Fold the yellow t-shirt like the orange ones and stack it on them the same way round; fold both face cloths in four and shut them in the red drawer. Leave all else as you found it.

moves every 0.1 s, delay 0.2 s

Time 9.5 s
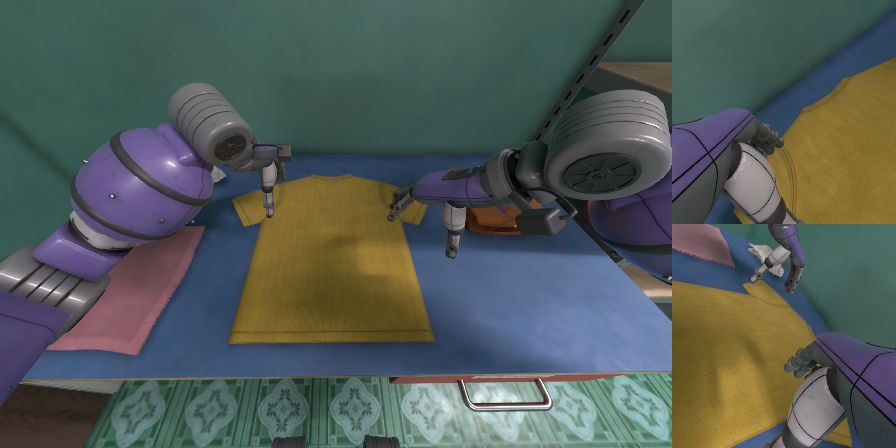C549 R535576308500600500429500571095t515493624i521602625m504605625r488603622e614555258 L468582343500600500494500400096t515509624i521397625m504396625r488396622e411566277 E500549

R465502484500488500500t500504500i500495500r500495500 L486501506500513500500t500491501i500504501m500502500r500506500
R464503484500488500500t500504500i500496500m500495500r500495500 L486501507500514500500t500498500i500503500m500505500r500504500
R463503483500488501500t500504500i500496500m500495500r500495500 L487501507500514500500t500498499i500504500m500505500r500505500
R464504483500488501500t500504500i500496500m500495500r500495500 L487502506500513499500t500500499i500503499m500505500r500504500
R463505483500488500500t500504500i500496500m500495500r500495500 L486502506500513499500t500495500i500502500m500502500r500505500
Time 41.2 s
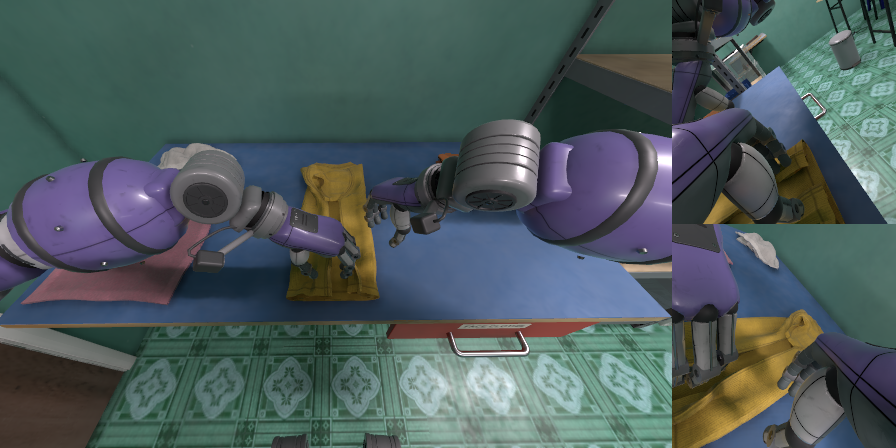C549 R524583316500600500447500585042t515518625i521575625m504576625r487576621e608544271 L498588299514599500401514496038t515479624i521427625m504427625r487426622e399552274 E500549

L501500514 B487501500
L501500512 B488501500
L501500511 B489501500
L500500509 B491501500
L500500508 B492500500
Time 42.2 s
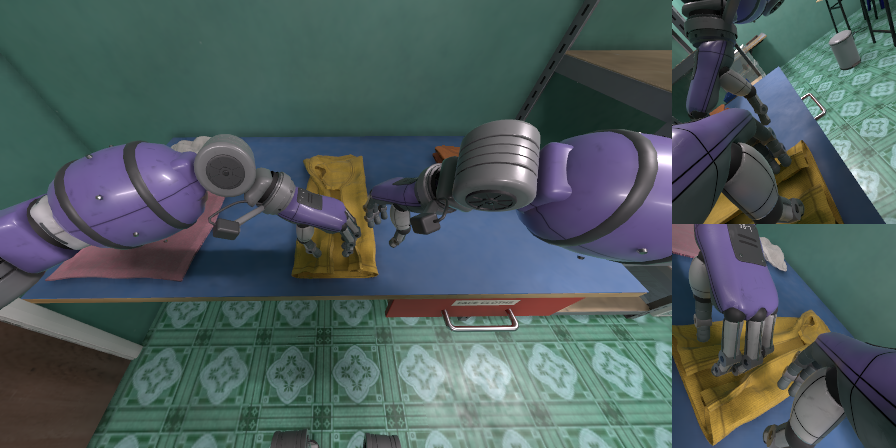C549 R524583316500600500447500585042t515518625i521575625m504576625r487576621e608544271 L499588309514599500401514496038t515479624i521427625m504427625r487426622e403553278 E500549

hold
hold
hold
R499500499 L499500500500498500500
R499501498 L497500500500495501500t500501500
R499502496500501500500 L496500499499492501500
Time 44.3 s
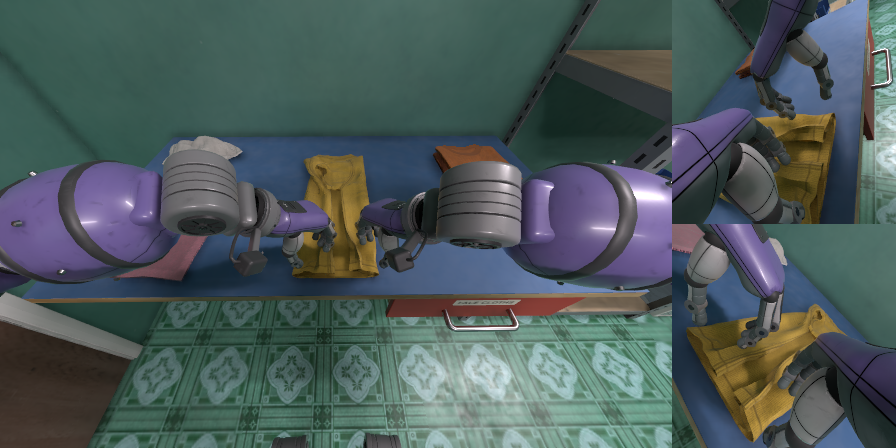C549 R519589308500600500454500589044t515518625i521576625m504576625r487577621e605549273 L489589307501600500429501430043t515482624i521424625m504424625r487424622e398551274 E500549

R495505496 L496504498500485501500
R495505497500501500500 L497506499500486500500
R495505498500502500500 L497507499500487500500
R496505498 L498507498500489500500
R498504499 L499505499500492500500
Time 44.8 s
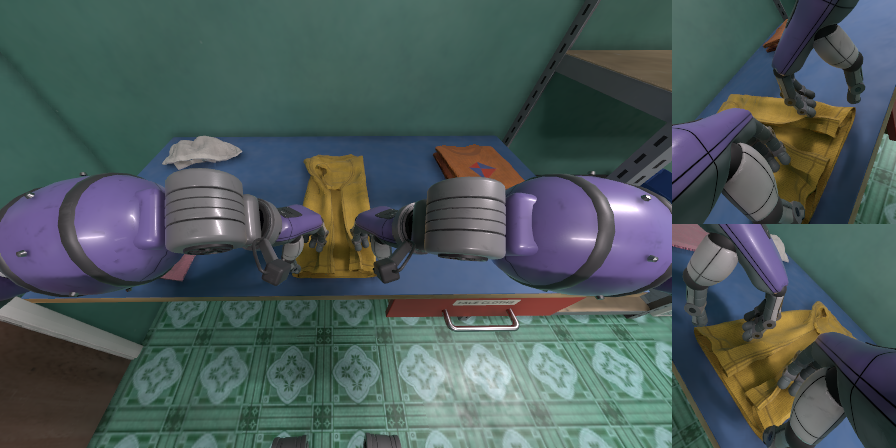C549 R516592307500600500457500590044t515518625i521576625m504576625r487577621e602551275 L487591307500600500450501414043t515482624i521424625m504424625r487424622e400554274 E500549

R498503499 L499504500500494500500
R499506500 L499507500
R499510500 L500510499
R500510500 L500510500
R500508500 L500509500
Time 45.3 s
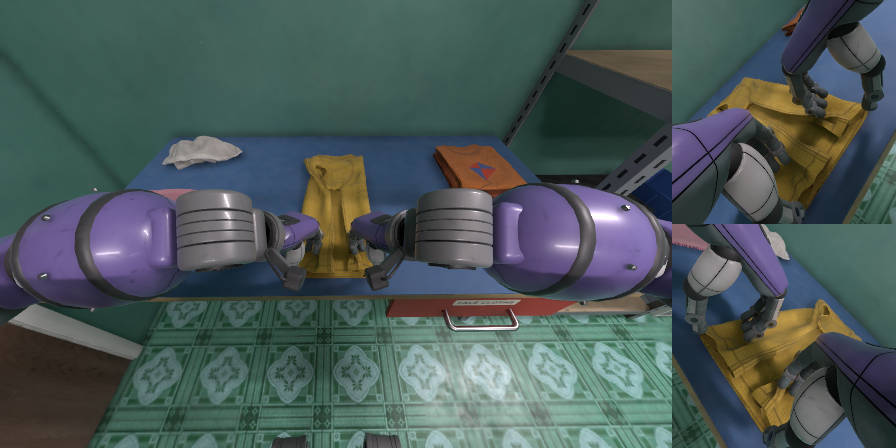C549 R515595306500600500457500590044t515518625i521576625m504576625r487577621e601553275 L487595306500600500458500409043t515482624i521424625m504424625r487424622e402557274 E500549

R500507500 L500507500
R500505500 L500505500
L500503500
hold
hold
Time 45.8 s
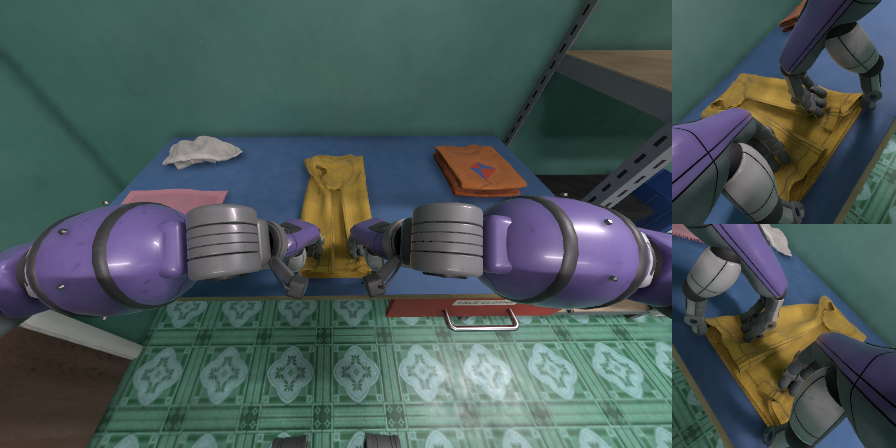C549 R515597306500600501457499590043t515518625i521576625m504576625r487577621e601555274 L487597306501600501458501409043t515482624i521424625m504424625r487424622e401559273 E500549

R501504499503501500500e501500499 L499503499503500501500
R501504498506501500500 L499504499506500501500m500499500
R500503499505500499500m501501500 L500503499
R500503500t500502500i500498500m500498500r500498500 L500503500501500500500t500498500i500502500m500501500r500502500e499499500
R500503501500500500500t501505500m500499500r500494500 Lt501494500i500503500r500506500e500498500
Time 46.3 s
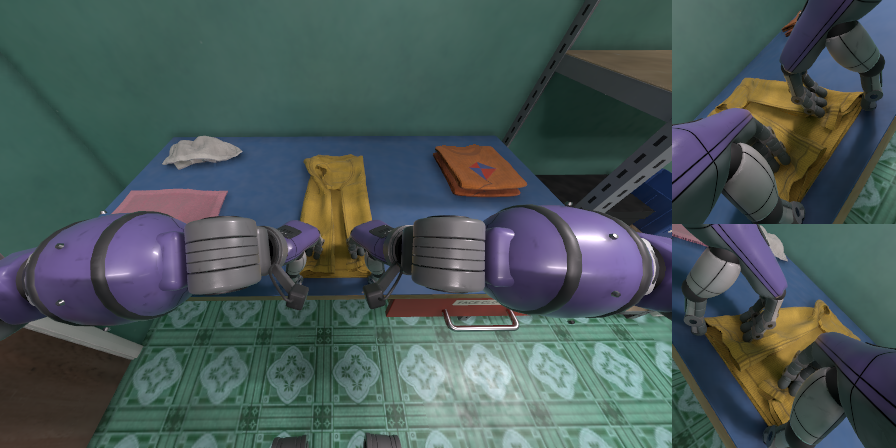C549 R515598306500600507458493590043t515518624i521576625m504576625r487577621e601555274 L487598306500600507458506410043t515482624i521424625m504424625r487424622e401560273 E500549

R500503501t501512498i500494499m500497499 L500503501t502485498i500508499m500504500
R499503502t502523495i500488498m500494499 L501503502t503473493i499514497m500507498
R499503502t503532490i499482496m500490498r500497500 Lt504465487i499520495m500512497r500503500
R499502501t503528489i499481495m500490498r500496500 L501502501t502478492r500504500
R499502501t501515495i500487497m500492499r500494500 L501501501t500494499i500508499m500506500r500506500
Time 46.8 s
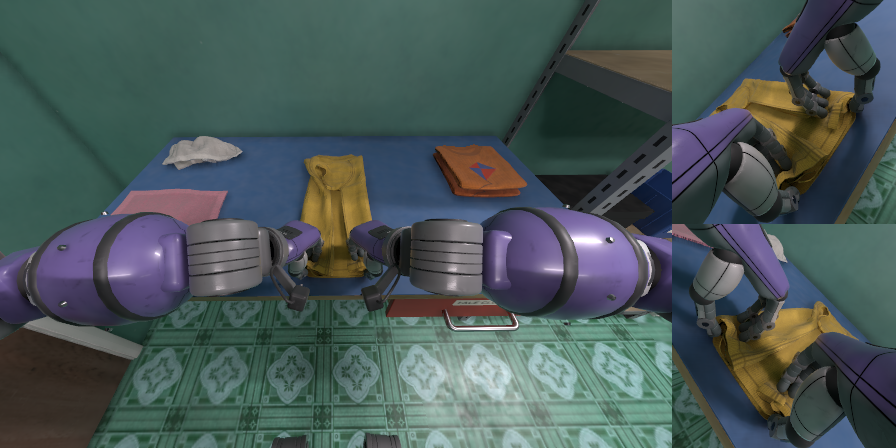C549 R515598307500600507458493590005t517544618i520563623m504567623r487570621e601556274 L487598307500600507458506410003t517454617i520438623m504434623r487431622e401560273 E500549

Rt500504500i500492499r500494500 L502501501t499501502i500505500r500506500
R499501501t500500501i500494499m500497500r500495500 Lt499503503i500504500m500502501r500506500
R499502501t499497502i500496499m500498500r500495500 L501501502t499505503i500502500r500505499
R498502501t499497502i500497500 L501502502t499504502i500501500m500501501
R499502501t499495503i500499501m500500501r500499500 L501502502t499505502i500499501m500500501r500501500
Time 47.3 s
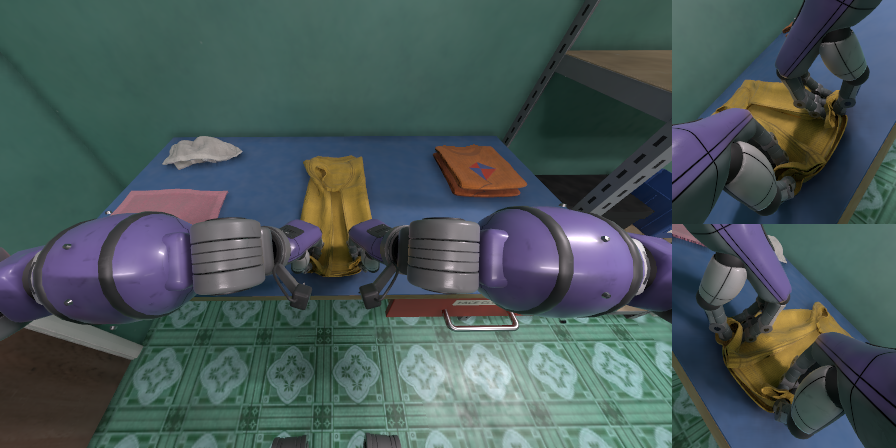C549 R514598308500600508458493590003t516543620i521560623m504562624r487561621e601556274 L488598308500600507458506410005t516459621i521441624m504438624r487439622e402560273 E500549

R499502502t499489504i500503502m500501502r500502500 L501502501t499509503i501496502r500497500
R499502502t499495502r500499500 L502501501t499504501i500496501m500498501r500501500
Rt500505499i500499500m500499500r500497500 L502502502t500495499i500499500m500500501r500503500
R499503502t501515495i500495498m500497499 Lt501487496i500504499m500502500
Rm500497499r500498500 L501502502t502481493i500508498m500504499
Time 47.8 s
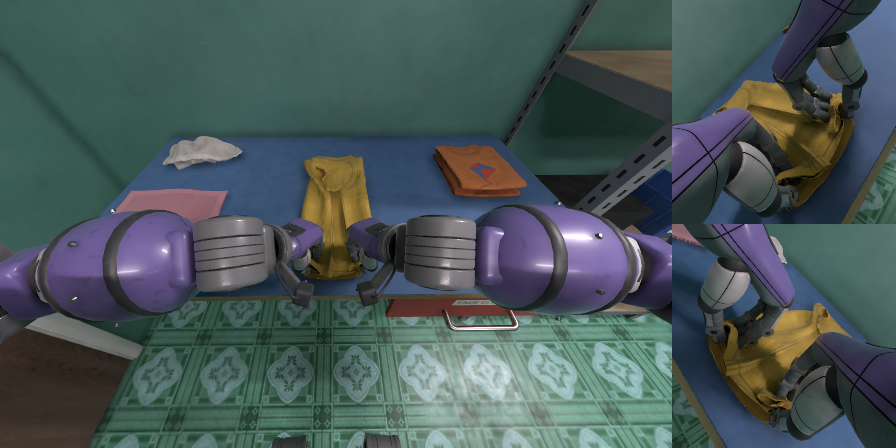C549 R513598308500600508458493590009t515536624i520559624m504562625r487560622e600556275 L489598308500600507458507410009t515464623i521441624m504439624r487440622e403560274 E500549

R499502501t501508497
Rt501506498i500497500r500499500 Lt501488495i500506498r500501500
Lt501490497i500504499
R500502500t501509497i500495499m500498500 Lt502487495i500506498m500503499
Rt503522490i500488495m501494498r500499500 Lt503475488i499514495m500507498r500501500
Rt505533481i499481491m501490496 Lt505467481i499519492m501510496
Rt505534480i499480491r500499500 Lt505466480i499520491r500501500
Rm500490495 Lm501511496r500502500
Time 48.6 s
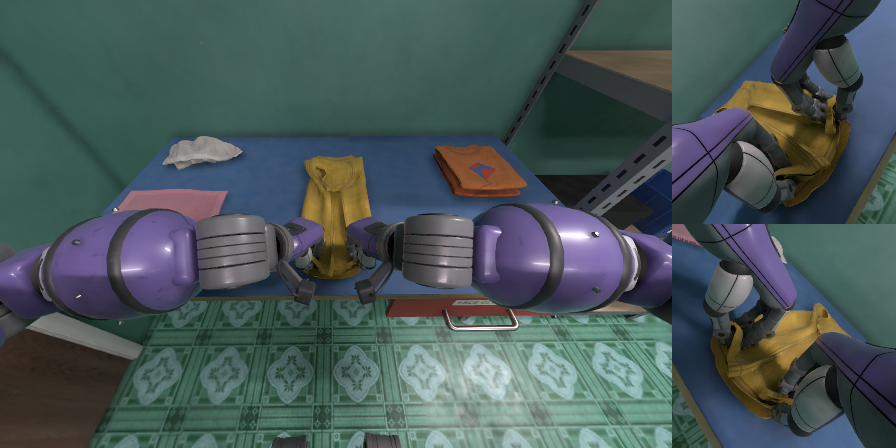C549 R513598309500600508458493590001t515542622i519558624m504559624r487557621e600556275 L489598309500600507458507410002t516459622i522443624m504441624r487443622e403560274 E500549

Rr500499500 Lt505466480i498521491
Rt507534480i503478491m501490496 Lt506466480
Rr500499500 L500502500m500511495
Rm501489496r500499500 Lt507465479i503522490m500511495r500501500
Ri501477490m500489495r500499500
Rt506535479r500499500
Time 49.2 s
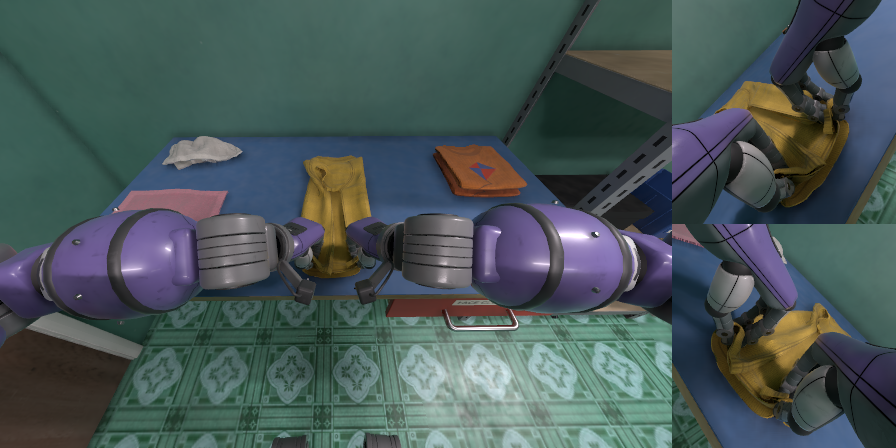C549 R513598309500600508458493590001t515543622i519558625m505559624r487556622e600556275 L489598309500600507458507410000t514458622i517443624m504443624r487445622e403560274 E500549

Rm500489495r500499500 Li501523490m501511495r500501500
R500500500 L500500500
R501496500498500500500 L499496501499500500500i500524489m501511495
R501491501497500500500r500499500 L498491502498500500500t505465479
R502486502497500500500m500488495 L498485503497500500500r500501500
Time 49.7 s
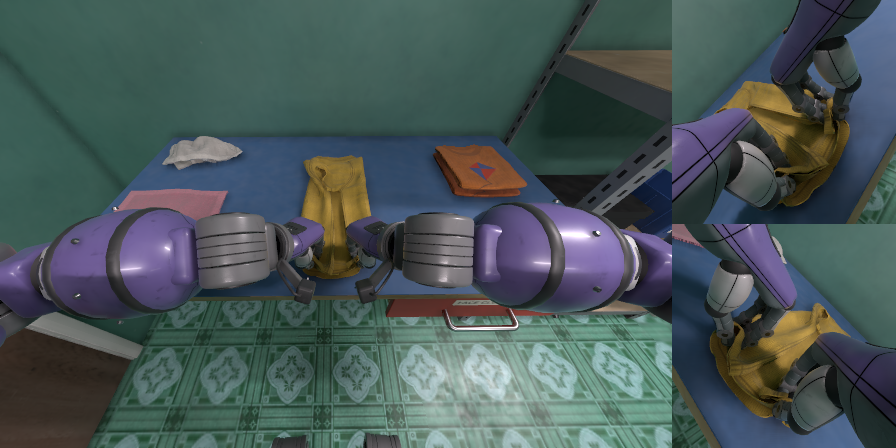C549 R513597308500600506458494591001t515543622i520559625m504558624r487554622e600555275 L489597309500600506458506410000t517457622i521442625m504443624r487447622e403560274 E500549

R502481504497500500500 L499481503496500500500m501511494
R501479505496500500500i500476489 L499478505496500500500
R500477507496500500500 L499478507496500500500
R500478509496500499500 L500479509496500500500e503484509
R500478511496500500500 L500478511496500500500
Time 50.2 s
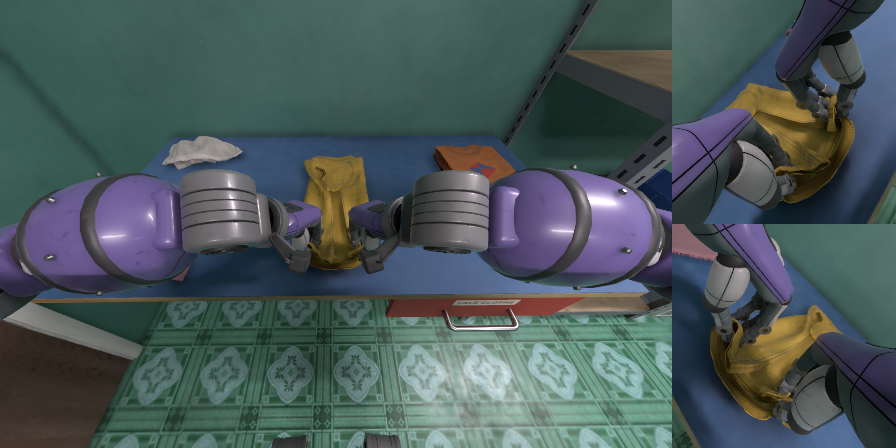C549 R514587310500600500458500591000t515543622i519559625m503558625r487554622e599550278 L488587310500600500458500409000t517456622i522441625m505443624r487448622e403554278 E500549

R500480512496500500500 L500479512496500500500
R500480513496500500500e496485507 L500480513496500500500
R500481514496500500500 L500481513497500500500
R500482515497500500500t506536479 L500482515497500500500
R500482516497500500500 L500483516497500500500
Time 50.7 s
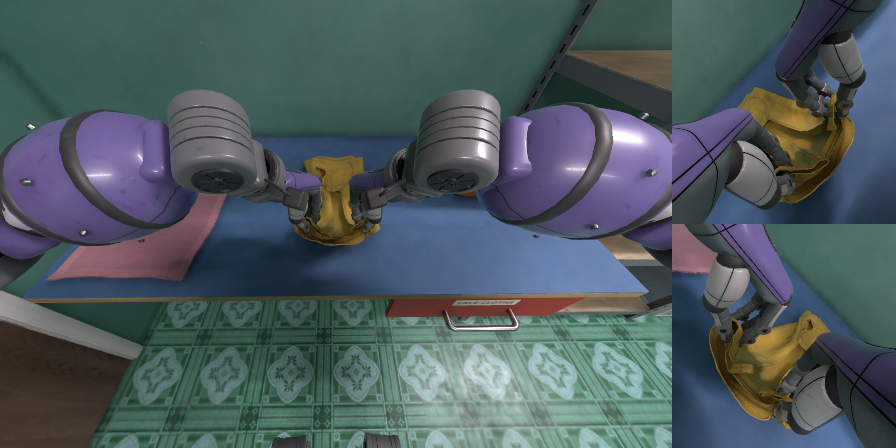C549 R514577317500600493458506590000t515543622i519558625m503558625r487554622e597542282 L488577317500600493458494410000t517456622i522441625m505443624r487448622e406547282 E500549

R500483518497500500500 L500483518496500500500
R500485518496500500500r500499500 L500484518496500500500
R500486519496500500500 L500486519497500500500
R500488519497500500500 L500488519497500500500
R500490519497500500500 L500490519497500500500
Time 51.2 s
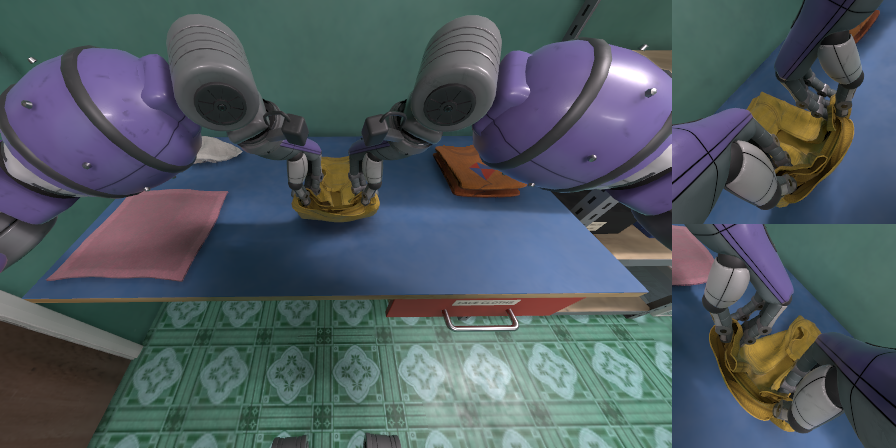C549 R514568326500599486458513590000t515543623i519559625m503558625r487553622e593538285 L488568326500599486458488410000t517456622i522441625m505443624r487448622e410542286 E500549

R500492518497500500500t506536478 L499492518497500500500
R500493514498500500500 L499494514498500500500
R500496510 L500496510499500500500
R500498505499500500500 L500498505
L500499502
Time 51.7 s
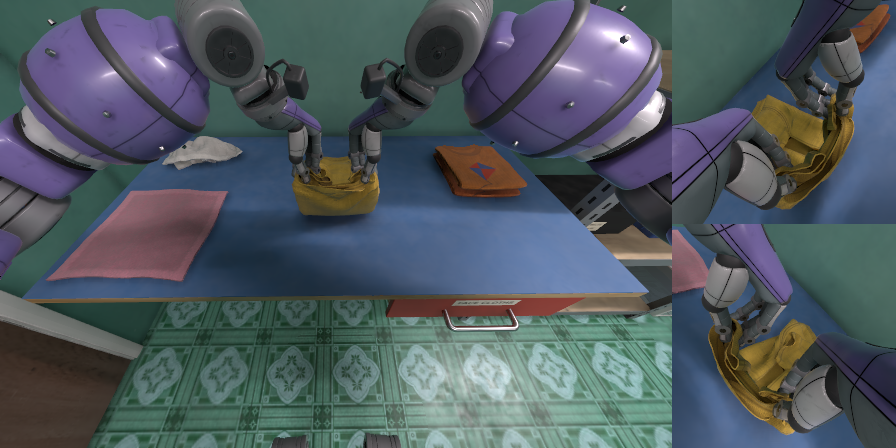C549 R514564334500598482457516589000t515543623i519559625m503558625r487553622e589536288 L488564334500598482458483411000t517456622i522441625m505443624r487448622e414539289 E500549

hold
hold
hold
L500501500499500500500
hold
L500500500
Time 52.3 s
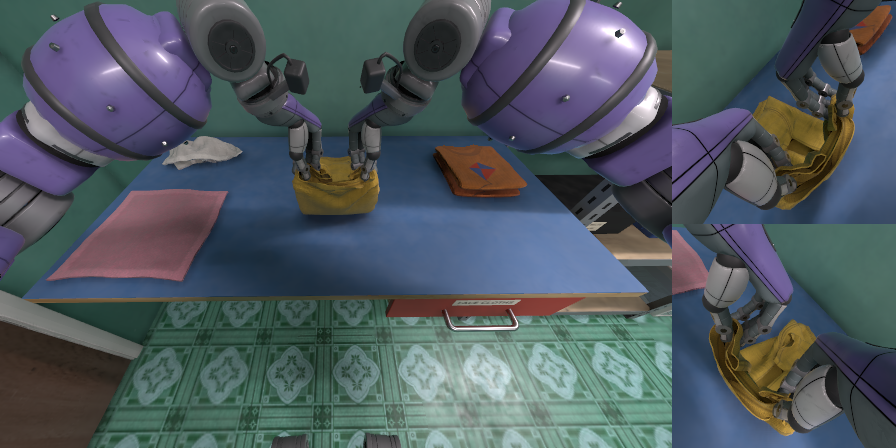C549 R514564334500598481457517589000t515543623i519559625m503558625r487553622e589535289 L488564334500598482458484411000t517456622i522441625m505443624r487448622e415539289 E500549

hold
hold
hold
B505500500
B517500500
B533500500
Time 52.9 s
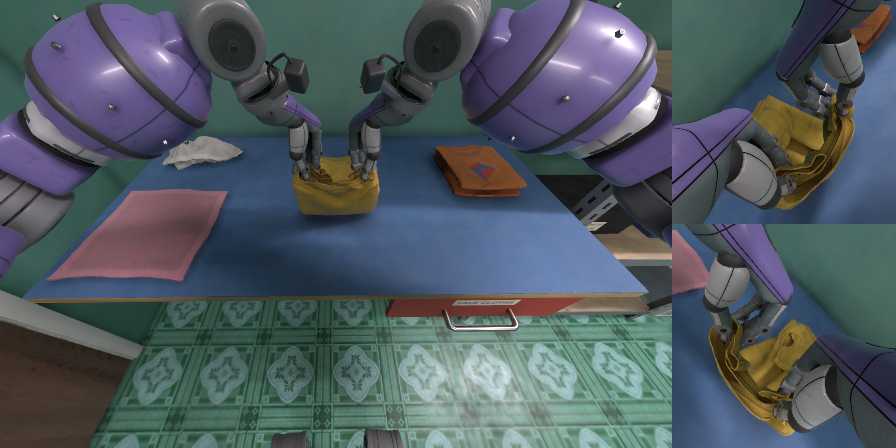C549 R514564334500598481457517589000t515543623i519559625m503558625r487553622e589536289 L488564334500598481458483411000t517456622i522441625m505443624r487448622e415539290 E500549

B547500500
B554500500
B555500500
B550500500
R500500500 B538500500
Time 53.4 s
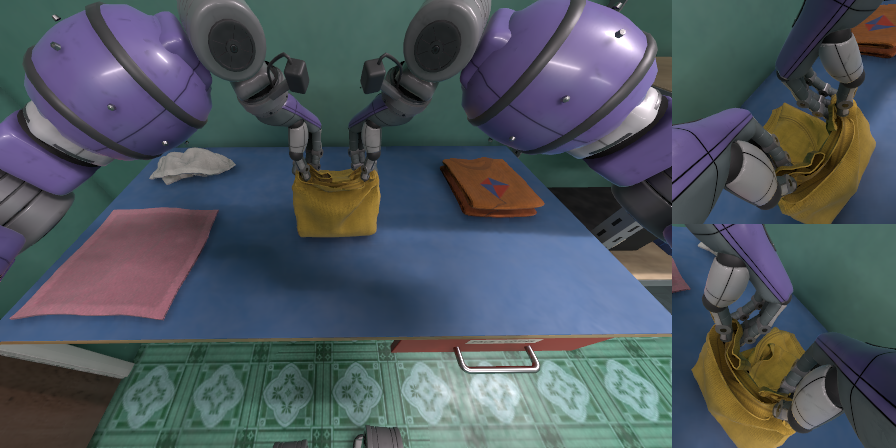C549 R514564334500598481457517589000t515543623i519559625m503558625r487553622e589536289 L488564334500598481458483411000t517456622i522441625m505443624r487448622e415539289 E500549

B522500500
hold
hold
hold
hold
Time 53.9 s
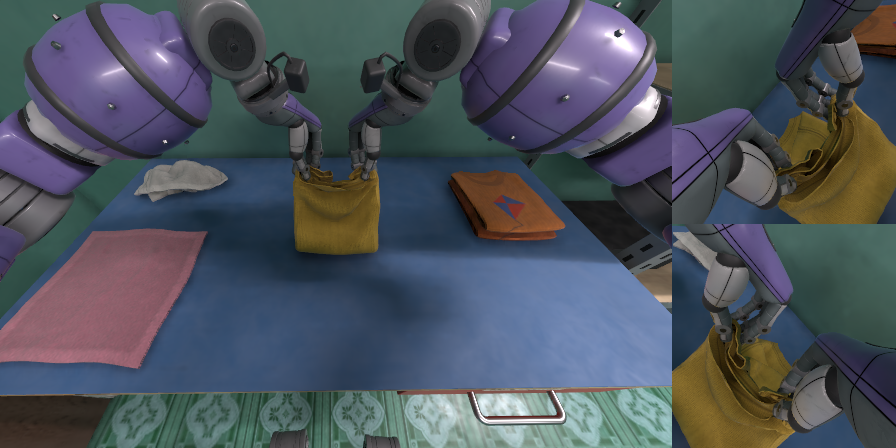C549 R514564334500598481457517589000t515543623i519559625m503558625r487553622e589536289 L488564334500598481458483411000t517456622i522441625m505443624r487448622e415539290 E500549

hold
hold
hold
R500501503499500500500 L500501503499500500500
R500504506498500500500 L500504506498500500500
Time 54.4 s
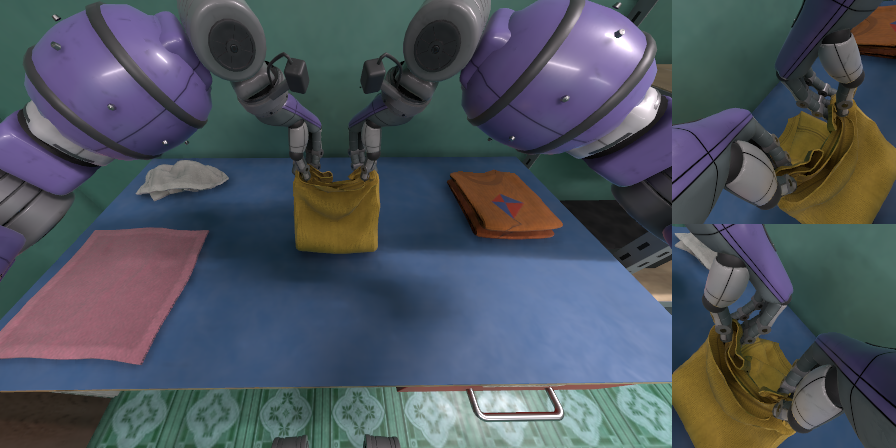C549 R514564334500598481457517589000t515543623i519559625m503558625r487553622e589536289 L488564334500598481458483411000t517456622i522441625m505443624r487448622e415539290 E500549

R500506510497500500500 L500506510497500500500
R500508513497500500500 L499508512497500500500
R500510515496500500500 L499510515496500500500
R500512516495500500500 L499512516495500500500
R500513517495500500500 L500513517495500500500
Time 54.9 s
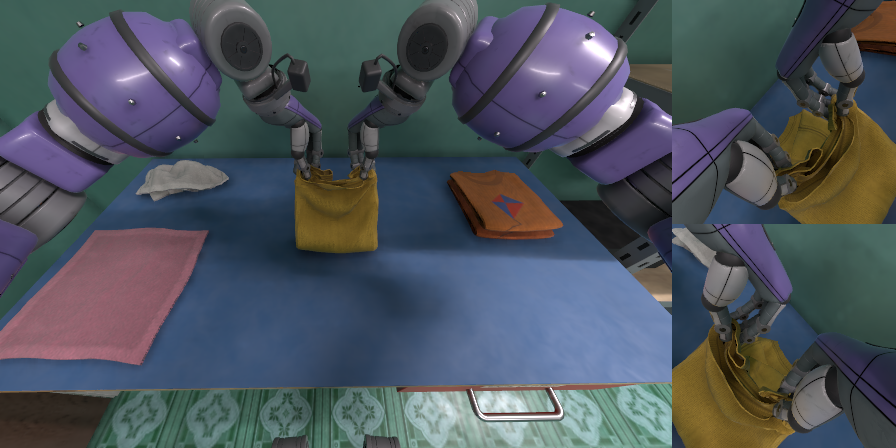C549 R514568340500597474457523588000t515543623i519559625m503558625r487553622e585537290 L488568340500597474458477412000t517456622i522442625m505443624r487448622e418540291 E500549

R500513516495500499500 L500514516495500500500
R500514515495500499500 L500514515495500500500
R500515515495500500500 L500515515495500500500
R500517515495501500500 L500516515495500500500
R500517514495501500500 L500517514495500500500
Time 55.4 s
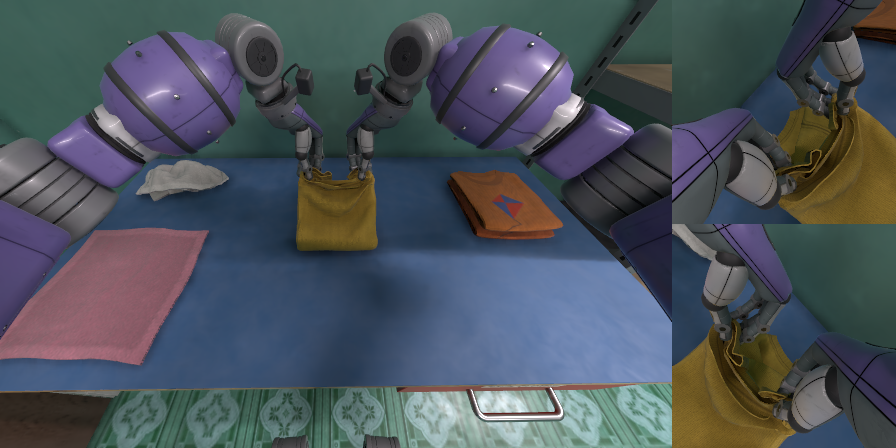C549 R514575348500594465457532585000t515543623i519559625m503558625r487553622e578539294 L488575348500594465458468415000t517456622i522442625m505443624r487448622e425542294 E500549

R500517512494500500500 L500517512495500500500
R500517511494500500500 L500518511495500500500
R500519510495500500500 L499519510495500500500
R500519509496500500500 L500519509495500500500
R500518507496500500500 L500517507495500500500
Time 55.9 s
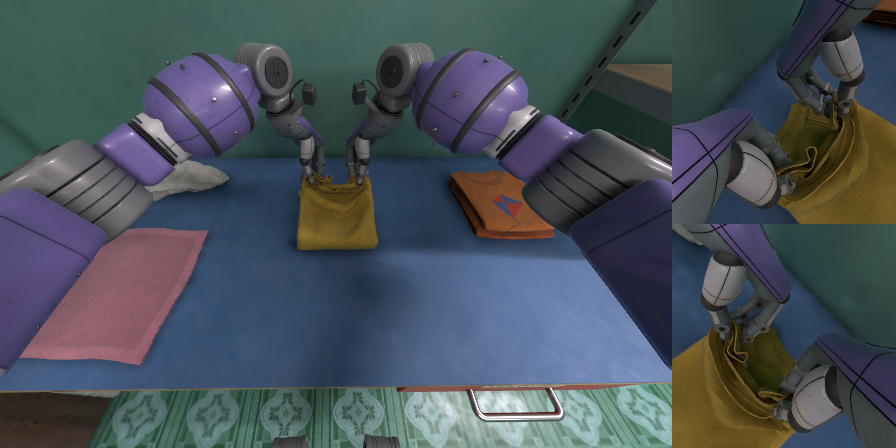C549 R514585354500589455458541581000t515543623i519559625m503558625r487553622e569541296 L487585354500589455458460419000t517456622i522442625m505443624r487448622e433544296 E500549

R500515506496500500500 L500515506496500501500
R500512504497500499500 L500512504
R500508503 L500508503499500500500
hold
R500501500500500500500 L500501500
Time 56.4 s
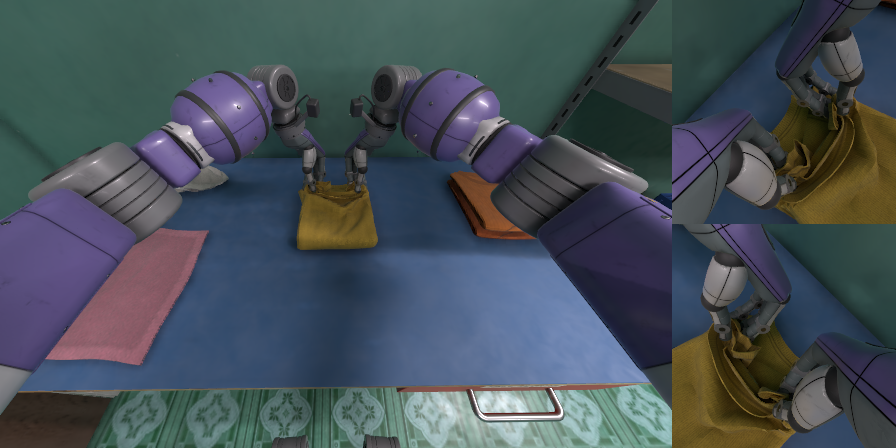C549 R514591356500587450458545579000t515543623i519559625m503558625r487553622e562543297 L487591356500587450458455421000t517456622i522442625m505443624r487448622e440545297 E500549

hold
R500500500
hold
R500500503 L500500502
R500501505 L500501505m500511495
R500501507t505529484i501480492m501491496r500502500 L500501507t503473485i498520491m500509496r500499500
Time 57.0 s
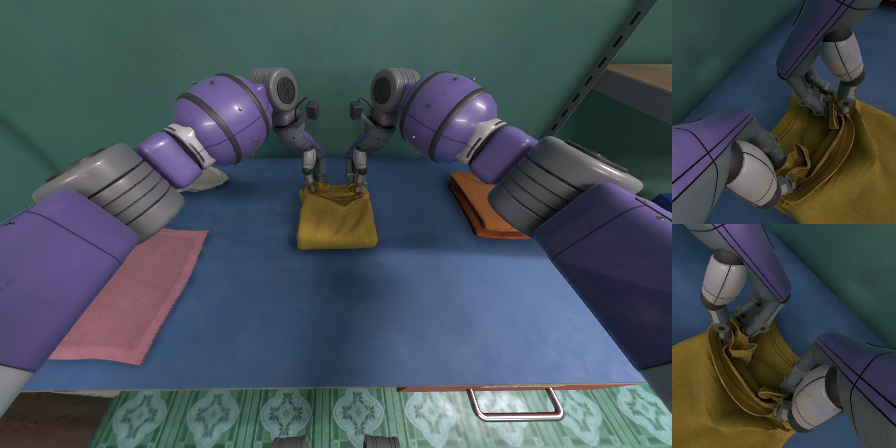C549 R514591357500587450458545579000t515543623i519559625m503558625r487553622e562543298 L487591356500587450458455421000t517456622i522442625m505443624r487448622e440545297 E500549

R500500507t502512495i502489497m501495498r500504500 L500500507t500489495i498511496m500504498r500496500
R500499507t501491501i502503500m501505500r500509500 L500499507t499511502i498496500m499495500r501491500
R500500507502500500500t500493501i501500500m501501500r500504500 L500500507502500500500t499509503i496497501m499499501r500495500
R500500508503500500500t499487501i500506500m500506500r500507500 L500500508503500500500t500516503i498493501m500494501r500493500
R500500509504500500500t499493501i500502500m500501500r500502500 L501500509504500500500t500506501i499498500m500499500r500498500
